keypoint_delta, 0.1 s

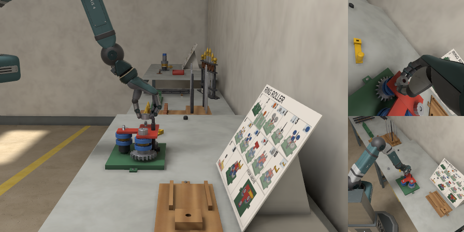R -95 298 1268, -2 100 -3, 98 2 17, 24, tips 15 24 124, 24 63 125, 7 63 125. Base. Camera 437, 0 23 97, 100 -1 0

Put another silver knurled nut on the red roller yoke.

R501505501513500502485500497t501515497i499493498m500493498 B500500500
